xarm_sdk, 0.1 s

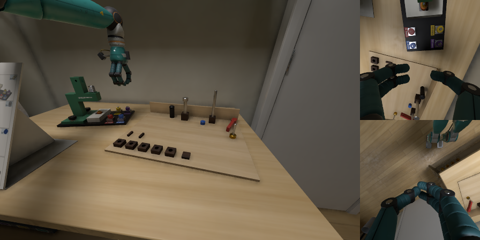R 332 -272 336, 0 1 -100, 0 100 1, 0, tips 0 -7 145, 12 3 146, -12 3 146. L 475 586 172, -1 -3 -100, 82 57 -3, 37, tips 0 28 129, 12 -27 131, -12 -26 131. Base. Head 37 26. Camera 181 55 268, 72 54 -44, 60 -80 0
right.set_servo_cartesian([331.6, -272.2, 336.4, 179.7, 0.0, -179.8])
right.set_gripper_position(0)
right.move_thumb(0.0, -7.2, 144.9)
right.move_index(11.5, 3.0, 146.2)
right.move_middle(-11.5, 3.0, 146.2)
left.set_servo_cartesian([475.1, 586.3, 172.2, -178.3, 0.9, 124.7])
left.set_gripper_position(250)
left.move_thumb(0.0, 27.7, 129.2)
left.move_index(11.5, -26.6, 130.8)
left.move_middle(-11.5, -26.5, 130.8)
base.move(0.0, 0.0, 0.0)
head.move(36.9, 26.0)

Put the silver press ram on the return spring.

right.set_servo_cartesian([331.6, -272.3, 336.4, 179.7, 0.0, -179.8])
right.move_thumb(0.0, -6.2, 144.5)
right.move_index(11.5, 1.6, 145.7)
right.move_middle(-11.5, 1.6, 145.7)
left.set_servo_cartesian([508.9, 538.1, 167.2, -178.8, 0.8, 106.2])
left.set_gripper_position(251)
left.move_thumb(0.0, 27.9, 129.2)
left.move_index(11.5, -26.7, 130.7)
left.move_middle(-11.5, -26.4, 130.1)
base.move(-0.2, 0.2, 0.0)
